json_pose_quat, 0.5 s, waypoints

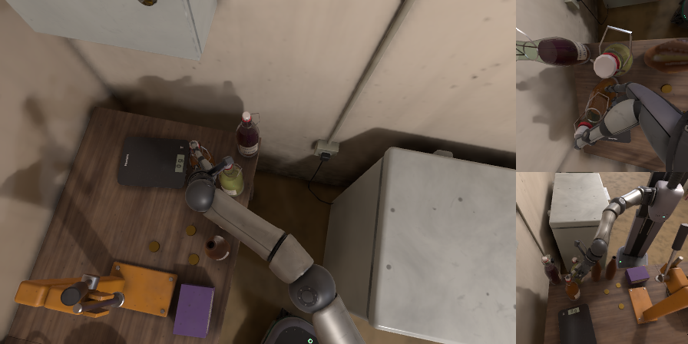R 697 -453 208, 78 -56 -28, -30 5 -95, 66, tips 13 -10 103, 19 100 99, 5 37 62, -8 34 56. Camera 416 -283 1037, 15 -24 -96, -85 -52 0
{"arm": {"position": [0.697, -0.453, 0.208], "rotation": [0.237, -0.413, 0.684, -0.553], "gripper": 0.066, "thumb": [0.013, -0.010, 0.103], "index": [0.019, 0.100, 0.099], "middle": [0.005, 0.037, 0.062], "ring": [-0.008, 0.034, 0.056]}}

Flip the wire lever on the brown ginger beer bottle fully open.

{"arm": {"position": [0.697, -0.456, 0.205], "rotation": [0.236, -0.413, 0.685, -0.552], "gripper": 0.046, "thumb": [0.013, -0.009, 0.103], "index": [0.013, 0.078, 0.105]}}
